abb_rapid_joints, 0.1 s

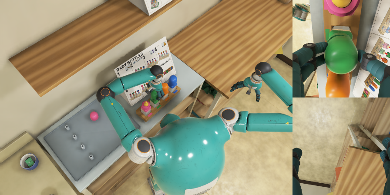R joints 84 146 -58 135 128 -96 -26, 150 -429 282, 1 0 -100, 75 66 0, 126, tips 0 -75 146, 12 74 147, -12 74 147. L joints 100 40 -74 105 -81 88 110, 385 16 153, -1 -1 -100, 91 42 -2, 42, tips 0 31 145, 12 -28 145, -12 -29 146. Torso joints 486. Base. Camera -305 346 1453, 46 -18 -87, -34 -94 2
T_ROB_R: MoveAbsJ [84.4,146.1,-57.7,135.5,128.2,-95.5,-26.4], vmax, fine, tool0;
T_ROB_R: g_MoveTo 126.1;
T_ROB_R: Set_thumb [0.0,-74.9,145.6];
T_ROB_R: Set_index [11.5,73.6,146.7];
T_ROB_R: Set_middle [-11.5,73.6,146.7];
T_ROB_L: MoveAbsJ [99.6,40.1,-73.8,104.7,-80.7,88.4,110.2], vmax, fine, tool0;
T_ROB_L: g_MoveTo 42.3;
T_ROB_L: Set_thumb [0.0,30.8,144.9];
T_ROB_L: Set_index [11.5,-28.2,145.5];
T_ROB_L: Set_middle [-11.5,-29.1,145.5];
Set_torso [486.0];
Set_base [0.0,0.0,0.0];

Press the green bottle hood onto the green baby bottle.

T_ROB_R: MoveAbsJ [84.3,146.0,-57.7,135.4,128.2,-95.5,-26.4], vmax, fine, tool0;
T_ROB_L: MoveAbsJ [99.0,39.7,-74.5,104.7,-81.6,88.0,110.3], vmax, fine, tool0;
T_ROB_L: g_MoveTo 27.1;
T_ROB_L: Set_thumb [0.0,0.7,133.8];
T_ROB_L: Set_index [11.5,-5.7,139.4];
T_ROB_L: Set_middle [-11.5,-5.5,139.2];
Set_base [-0.1,-0.2,0.0];
